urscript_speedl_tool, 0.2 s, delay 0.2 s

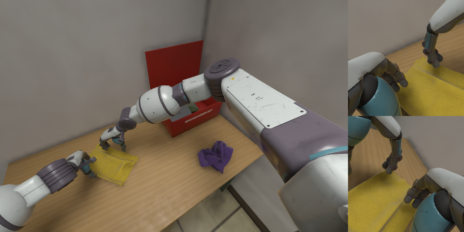R -338 671 412, -3 100 -9, -99 -2 13, 79, tips 21 8 153, 30 107 154, 6 108 154. L -424 664 296, 7 99 9, 65 2 -76, 79, tips 21 -8 153, 30 -108 155, 6 -108 155. Base. Head -12 45. Camera 1545, 0 71 71, 100 0 0

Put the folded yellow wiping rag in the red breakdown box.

speedl(in_tool([0.005, 0.051, 0.043, -0.03, 0.02, -0.05]), a=5) # right
rq_move(78) # right
set_thumb([0.000, -0.009, 0.000]) # right
set_index([0.000, 0.010, 0.000]) # right
set_middle([0.000, 0.010, 0.000]) # right
speedl(in_tool([0.025, 0.024, 0.064, 0.08, 0.03, -0.67]), a=5) # left
rq_move(76) # left
set_thumb([0.000, 0.000, 0.000]) # left
set_index([0.000, 0.000, 0.000]) # left
set_middle([0.000, 0.000, 0.000]) # left
set_base([0.000, 0.000, 0.00])
set_head([0.00, 0.00])
